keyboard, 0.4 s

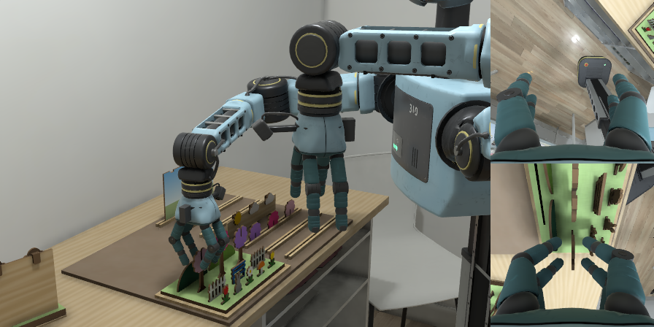R -95 581 1238, 1 100 -2, 87 -2 -50, 28, tips 19 -22 131, 19 22 131, -19 22 131, -19 -22 131. L 99 341 900, 0 100 0, -12 0 99, 112, tips 19 66 131, 19 -66 131, -19 -66 131, -19 66 131. Base. Camera 676, 0 30 95, 100 1 0

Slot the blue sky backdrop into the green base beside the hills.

R> a3 r45 w42
